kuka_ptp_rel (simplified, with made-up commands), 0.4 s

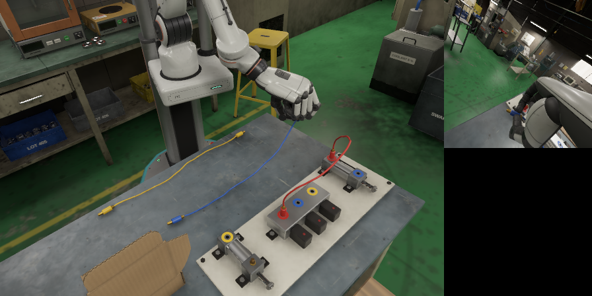R joints -11 12 127 -71 -32 63, 584 231 931, 17 19 -97, 67 69 25, 0, tips 25 52 155, 26 78 157, 9 64 90, -14 61 80, -31 59 72. Torso joints 510. Base. Camera 1202 -216 1476, -72 23 -65, 36 93 -6

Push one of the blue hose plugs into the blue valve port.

PTP_REL {A1 -3.24, A2 -1.15, A3 0.74, A4 13.76, A5 -4.59, A6 -31.04}
